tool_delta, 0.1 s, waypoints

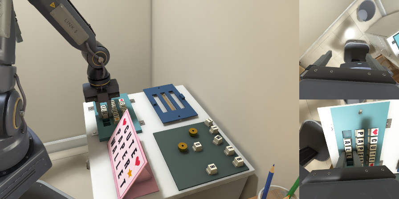R -160 477 589, 0 100 0, 95 0 30, 23. L -532 268 793, 0 100 0, 89 0 -46, 110. Base. Camera 1226, 0 58 82, 100 1 0

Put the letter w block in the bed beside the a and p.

R501500470500500499500 L500500500500500500500 B500500500
